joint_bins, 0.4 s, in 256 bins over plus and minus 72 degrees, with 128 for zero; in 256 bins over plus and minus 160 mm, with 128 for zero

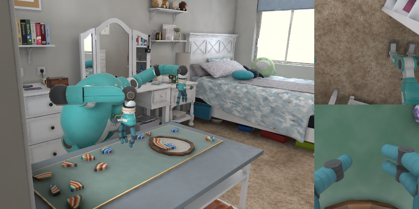R joints 107 103 -69 116 -75 91 66, 436 -371 85, -3 -2 -100, -90 44 2, 36, tips 0 -27 145, 12 26 146, -12 26 146. L joints 58 106 -16 112 -73 95 -57, 428 406 110, 0 0 -100, 0 -100 0, 126, tips 0 75 145, 12 -74 147, -12 -74 147. Torso joints 343. Base. Camera 1045 -1391 575, -40 88 -25, 91 42 2

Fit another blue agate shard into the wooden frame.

117 151 125 115 131 120 140 73 128 128 128 128 128 128 128 128 128 128 128 128 128 128 128 128 255 128 128 128 128 128 128 128 128 128 128 128 128 128
